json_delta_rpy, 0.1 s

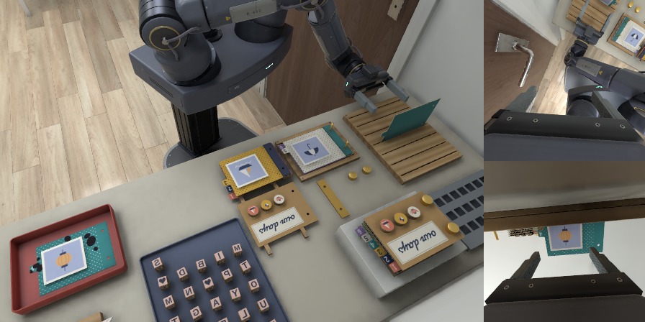R 522 152 83, 94 -35 0, 35 94 0, 98. L 273 270 355, 0 0 -100, 0 -100 0, 110. Base. Camera 677 -570 668, -41 42 -81, 71 70 1

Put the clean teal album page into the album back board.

{"right": {"position": {"x": 5.6, "y": -1.6, "z": -0.1}, "rotation": {"roll": -0.3, "pitch": -0.6, "yaw": 0.0}}}
